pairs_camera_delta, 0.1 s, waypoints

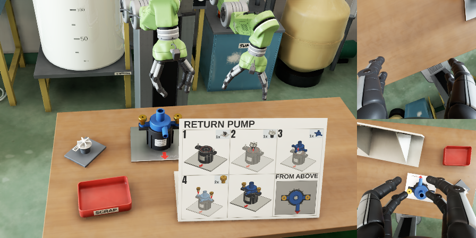R -18 -88 1159, 6 91 41, -96 17 -23, 50, tips 18 -38 147, 18 28 147, -18 28 147, -18 -28 147. L 242 -109 1439, -15 78 60, -96 -27 11, 126, tips 18 74 147, 18 -74 147, -18 -74 147, -18 74 147. Base. Camera 1833, 5 -75 -65

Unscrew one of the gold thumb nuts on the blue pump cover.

R: position x=-42 y=+0 z=+37 rotation rx=+6.0 ry=+0.7 rz=+4.3 grip=-22 thumb thumb_x=+0 thumb_y=+12 thumb_z=+0 index index_x=+0 index_y=-12 index_z=+0 middle middle_x=+0 middle_y=-12 middle_z=+0 ring ring_x=+0 ring_y=+12 ring_z=+0 | L: position x=+1 y=+0 z=+0 rotation rx=-0.1 ry=+0.0 rz=+0.0 | base forward=+0 left=+0 turn_left=+0.0
